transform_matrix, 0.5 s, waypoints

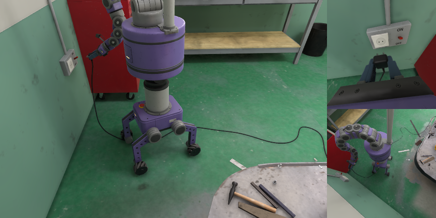R 334 -420 245, 81 -31 -50, -36 -93 0, 35. Base. Camera 405 1128 906, -29 -73 -62, -92 38 -2
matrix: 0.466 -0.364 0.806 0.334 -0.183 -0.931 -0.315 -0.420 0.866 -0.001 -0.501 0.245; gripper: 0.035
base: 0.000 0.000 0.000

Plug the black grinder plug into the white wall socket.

matrix: 0.464 -0.365 0.807 0.334 -0.182 -0.931 -0.317 -0.419 0.867 0.000 -0.498 0.246; gripper: 0.025
base: 0.006 -0.006 -0.011
